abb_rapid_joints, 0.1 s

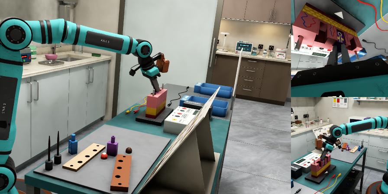R joints -54 3 96 0 53 0, 490 591 148, 28 39 -88, -81 59 0, 12. Camera 1084 -755 480, -42 87 -25, 88 46 10
MoveAbsJ [-54.1,2.5,95.9,-0.1,52.7,0.4], vmax, fine, tool0;
g_MoveTo 12.1;

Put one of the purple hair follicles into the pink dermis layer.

MoveAbsJ [-54.1,2.6,95.8,-0.1,52.7,0.4], vmax, fine, tool0;
g_MoveTo 26.1;
